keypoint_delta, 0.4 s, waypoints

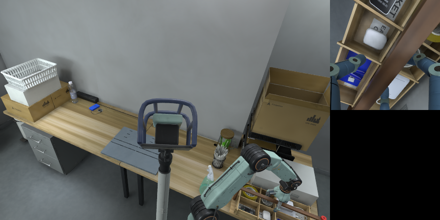R 731 1207 693, 0 100 0, 42 0 91, 78, tips 0 -47 146, 41 23 147, -41 23 147. Base. Camera 1329, 2 60 80, 100 -4 0

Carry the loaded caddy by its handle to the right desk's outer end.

R501500502503500504499500495t500500500i500500500m500500500 B500500500
